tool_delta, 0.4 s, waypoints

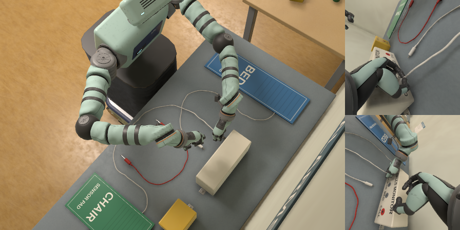R 5 1292 427, 9 98 -18, 91 0 42, 13, tips 14 21 91, 14 58 92, 5 36 63. L 119 1442 514, 20 97 -14, 60 -1 80, 0, tips 16 -31 90, 16 -44 92, 5 -38 53. Base. Camera 2280, -6 92 40, 100 6 0

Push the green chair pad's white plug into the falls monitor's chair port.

R498501502500500500501t500500499i500500500m500500499 L498502502500500500500t500486492i503514490m500500500 B500500500
